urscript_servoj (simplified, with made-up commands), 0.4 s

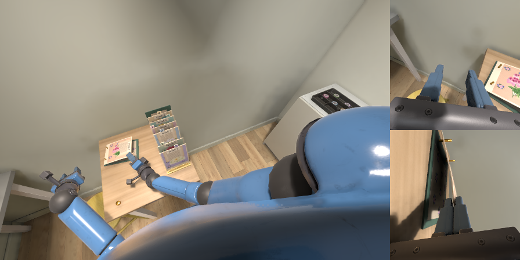R joints -49 16 50 53 27 33, 547 200 848, 88 46 -10, 2 19 98, 6. L joints 32 -9 116 10 -52 165, 499 442 939, 76 32 -56, 35 -94 -5, 42. Torso joints 706. Base. Camera 96 -25 1620, 52 -20 -83, -36 -93 0
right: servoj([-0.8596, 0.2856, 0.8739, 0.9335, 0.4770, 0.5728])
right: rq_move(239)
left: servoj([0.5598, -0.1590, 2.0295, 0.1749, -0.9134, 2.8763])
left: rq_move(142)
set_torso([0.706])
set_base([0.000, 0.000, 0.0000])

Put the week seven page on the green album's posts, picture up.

right: rq_move(201)
set_base([0.000, 0.000, -0.0001])
